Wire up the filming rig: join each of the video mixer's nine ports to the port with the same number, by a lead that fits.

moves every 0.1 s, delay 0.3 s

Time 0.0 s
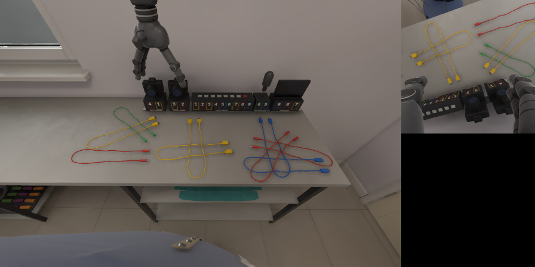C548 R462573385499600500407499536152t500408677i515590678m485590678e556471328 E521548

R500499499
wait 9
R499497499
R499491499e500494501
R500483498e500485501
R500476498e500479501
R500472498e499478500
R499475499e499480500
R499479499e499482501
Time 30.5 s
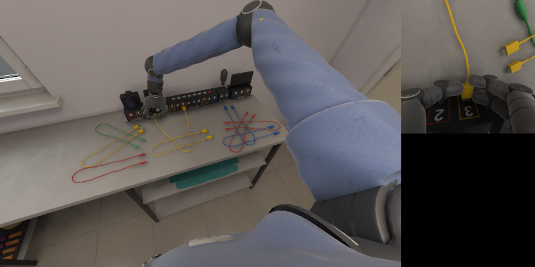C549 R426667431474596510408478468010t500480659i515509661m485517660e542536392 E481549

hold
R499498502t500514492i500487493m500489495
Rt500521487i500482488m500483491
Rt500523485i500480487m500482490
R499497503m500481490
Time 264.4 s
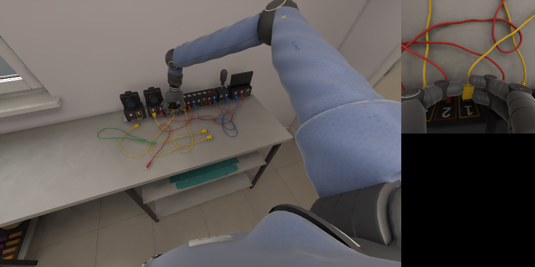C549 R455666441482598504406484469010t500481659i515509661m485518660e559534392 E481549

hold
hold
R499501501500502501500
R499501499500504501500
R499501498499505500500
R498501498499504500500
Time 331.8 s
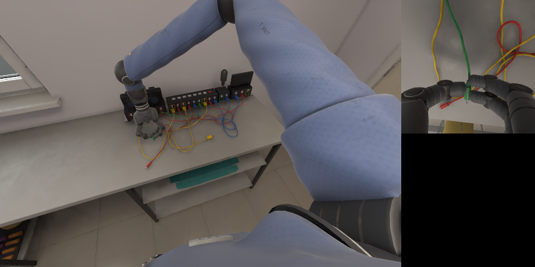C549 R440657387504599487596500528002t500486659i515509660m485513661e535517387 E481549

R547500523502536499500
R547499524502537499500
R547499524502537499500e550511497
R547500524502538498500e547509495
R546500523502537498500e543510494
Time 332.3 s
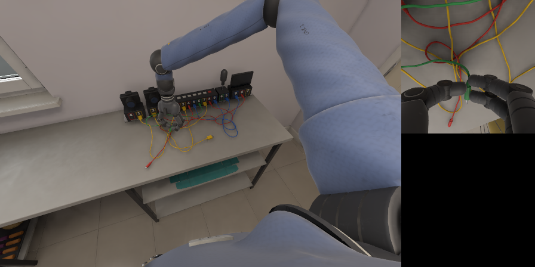C549 R467657402495599490589500454002t500486659i515509660m485513661e567523389 E481549

R546500524502537498500e542511493
R546499524501536498500e538510492
R547499524501537497500e537510491
R546499524501537497500e533510491
R545499524501537497500e531509491
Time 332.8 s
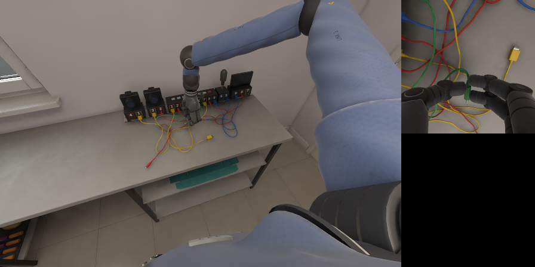C549 R489657414493600496545500411002t500486659i515509660m485513661e591528385 E481549

R546499525501537497500e528509491
R545499524500536498500e525508491
R546499525500537498500
R546498525500537497500
R546499524500537497500
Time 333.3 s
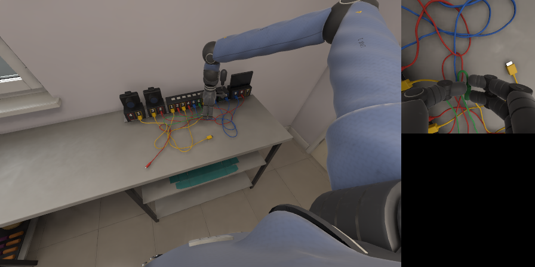C549 R514658428496600500478499403002t500486659i515509660m485513661e608532380 E481549

R545499525500537497500e515509494
R535501530499535498500e502507500
R521502535499532498500
R505505536500525498500
R493505535501517499500
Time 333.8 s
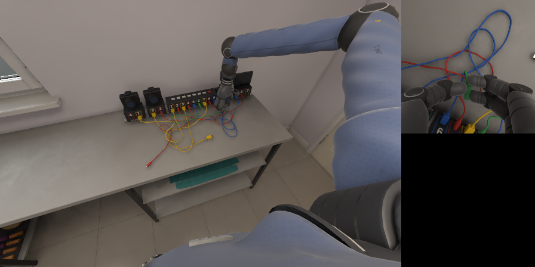C549 R539658443500600500421499439002t500486659i515509660m485513661e616536376 E481549

R489506531501508499500
R489506527
R492507518
R496506510
R499502503501500500500
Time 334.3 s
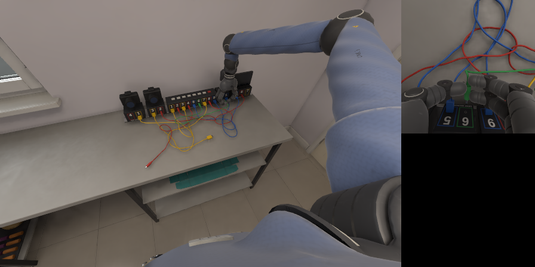C549 R540662461500600498405500469002t500486659i515509660m485513661e603541383 E481549

hold
hold
hold
hold
hold
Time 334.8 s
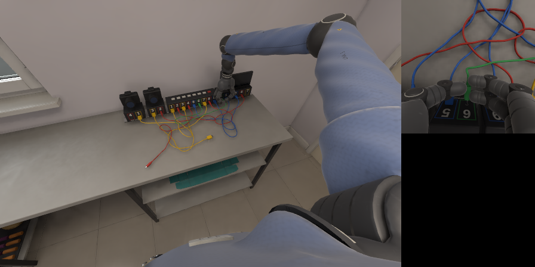C549 R538664466501600498405500469002t500486659i515509660m485513661e600542384 E481549

R498498499
hold
hold
hold
hold
hold
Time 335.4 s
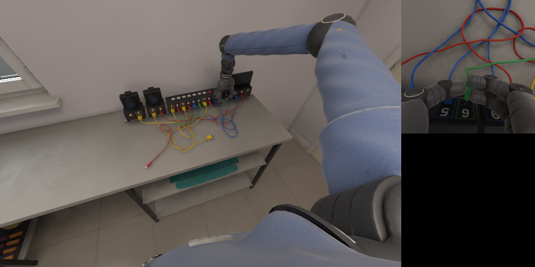C549 R538664466501600498405500469002t500486659i515509660m485513661e600542384 E481549

R500500499503500500500
R500502499505500499500
R500502499506500499500e506502498
R500501500506500500500
R499502502504500500500
R498503502
R498502502
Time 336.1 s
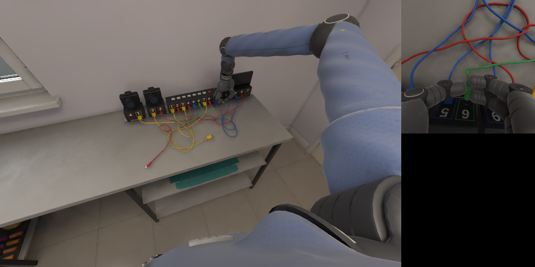C549 R538666466501600505405503469002t500486659i515509660m485513661e604542383 E481549

R499500501
R499499501
R498498501
hold
hold
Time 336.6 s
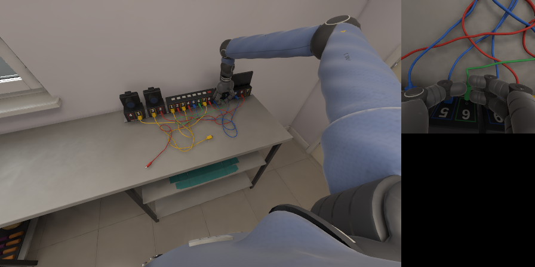C549 R538667468501600507405504469002t500486659i515509661m485513661e603543383 E481549

R499498500501500500500t500510494i500491496m500491496
Rt500516489i500486492m500486492
R499498500501500500500t500521485i500482489m500482489
R499498500502500500500t500522484i500482488m500481489
hold
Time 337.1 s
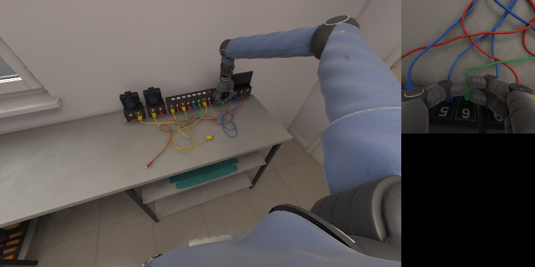C549 R538667468501600508405504469002t500486659i515509661m485513661e603543383 E481549

R499498501
R498498504t500522484
R496497507
R496497509
R496497509
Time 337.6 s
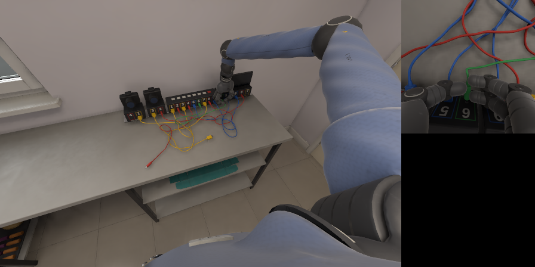C549 R538667469501600510405504469002t500486659i515508661m485513661e603543383 E481549

hold
hold
hold
R499498501
R499498500
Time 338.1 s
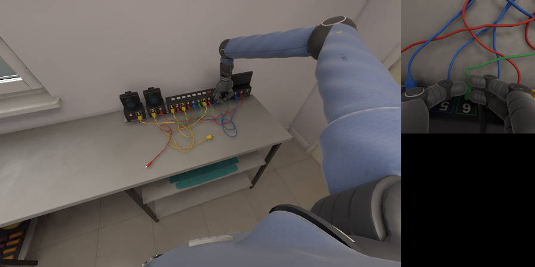C549 R537667471501600509405504469002t500487660i515508661m485513661e601544385 E481549

R499498499
R499498498
hold
hold
Rt500520485i500484489m500483489
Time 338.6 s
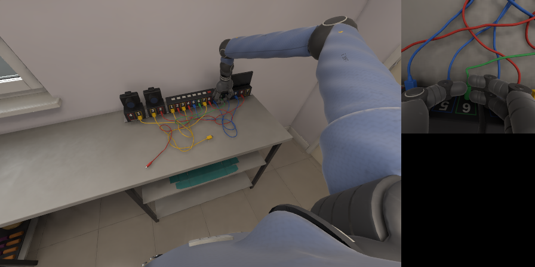C549 R537667471501600510405504469002t500487660i515508661m485513661e602543384 E481549

Rt500508492i500496494m500493494
Rt500495498i500509498m500505498
Rt500489500i500514499m500510499
Rt500488502i500515501m500511500
Rt500492501i500509501m500511501
R500499499t500495501i500503501m500504501
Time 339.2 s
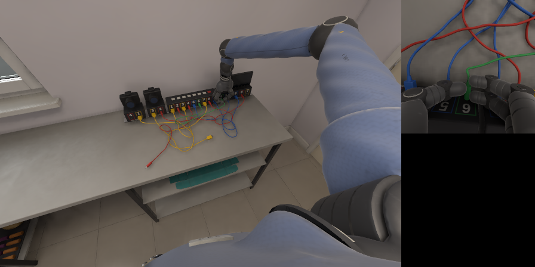C549 R537667470501600510405504469010t500483658i515515659m485515659e602543383 E481549

Rm500500501
Rt500497501m500498500
hold
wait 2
R501496498t500498502
R501491497e499496500
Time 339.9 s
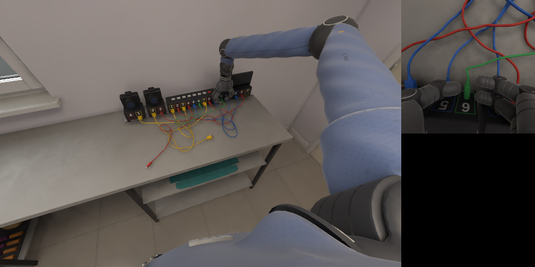C549 R537667470501600510405504469025t500476658i515523660m485523660e602543384 E481549

R503483489
R506476476t500501500
R506476466500504500500
R502483462500511501500t500502499
R494490463500517501500e515501493
R487496464500519501500e506501497
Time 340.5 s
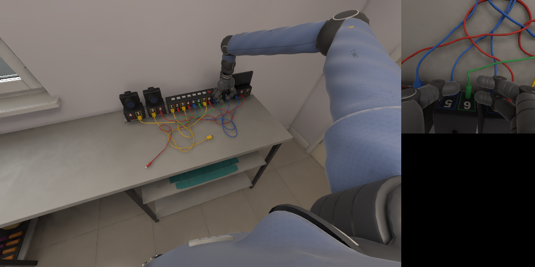C549 R539659464501599510405504469026t500474659i515523660m485523660e611538379 E481549

R482498465500519501500
R482499464500519501500
R482498465500519501500
R483499465500519501500e499502501
R482498465500519501500e494490502
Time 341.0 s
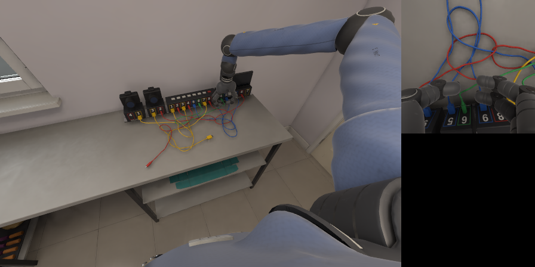C549 R534656445502599511400502500025t500476659i515523660m485523660e617538377 E481549

R482498465501520501500e494489502
R482498464501520501500e493498503
R483499465500519501500e494499503
R483499465500519501500e489490504
R483498465501519501500e485490505
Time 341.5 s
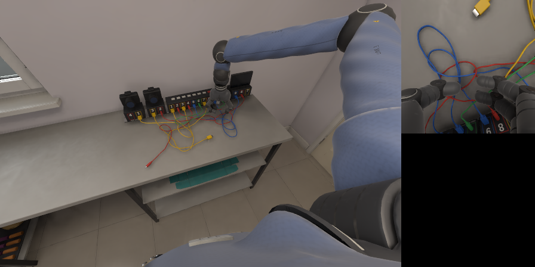C549 R525656427504599511407500536025t500476658i515523660m485523660e614535378 E481549

R482499465501519500500e486497506
R483503466501519500500e484500507
R483508467501520500500e479493508
R484513469501519500500e476496509
R486516473501517500500e482504508
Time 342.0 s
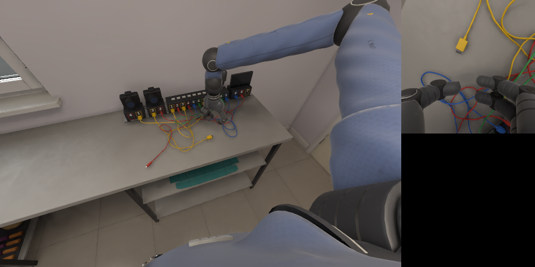C549 R516656409507599511425498566025t500476658i515523660m485523660e607531381 E481549

R489516477500515501500
R493510485500510501500
R497504493500505500500
hold
hold
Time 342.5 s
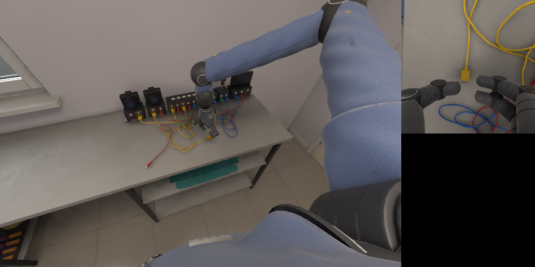C549 R509664394510599510450496587025t500476658i515523660m485523660e597532384 E481549

hold
R499513499
R499527499500499500500
R500527499
R500517500e496511502
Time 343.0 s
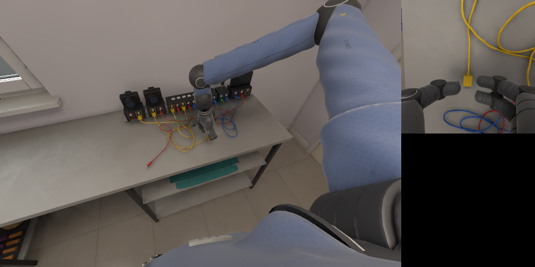C549 R509667394510599510452496587025t500476658i515523660m485523660e596534385 E481549

R500508499501500500500
hold
hold
hold
Rt500504500i500496500m500496500
